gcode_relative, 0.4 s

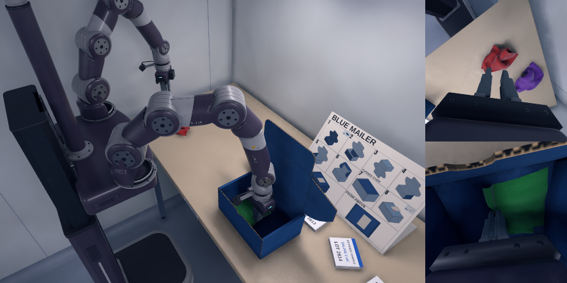R 394 -392 31, -1 1 -100, 0 100 1, 2. L 378 276 202, 0 0 -100, 65 76 0, 22. Base. Camera -64 -870 951, 38 65 -66, 85 -53 -3

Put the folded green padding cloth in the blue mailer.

T1 G91 G1 X0.3 Y-29.8 Z-6.6 A0.0 B0.0 C0.0 S0.0
